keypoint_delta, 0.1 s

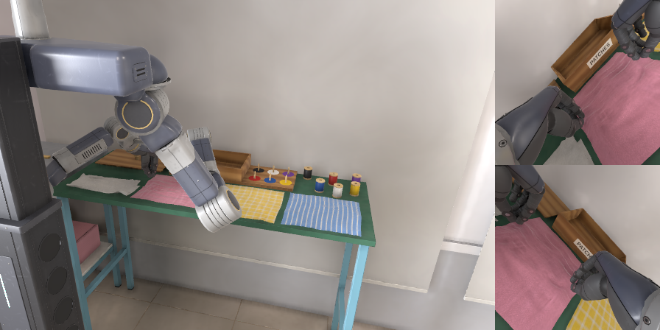R -154 580 1173, 0 100 2, -3 -2 100, 0, tips 14 41 125, 22 53 126, 4 52 125, -12 53 122, -28 55 109. L -340 580 1218, 1 100 2, -47 2 -88, 0, tips 14 -42 123, 21 -52 126, 4 -51 125, -13 -53 122, -28 -55 110. Base. Camera 631, 1 40 92, 100 -4 0

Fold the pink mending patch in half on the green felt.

R500504499501500459498499541t501476500i500527500m500524500r500525501l498524501 L501504499478500465516499534t501525501i501475500m500477501r500478500l499478501 B500500500
